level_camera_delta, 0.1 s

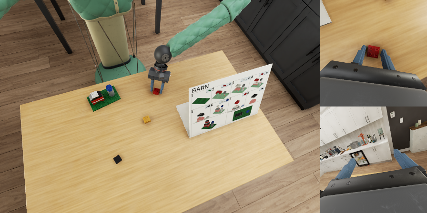R -386 180 214, 52 7 -85, -85 14 -51, 110. L 31 835 471, -11 87 -47, -97 0 24, 43. Camera 857, 6 91 40, 100 -6 0

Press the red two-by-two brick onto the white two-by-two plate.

R500500500500500500500 L500501500500500500500
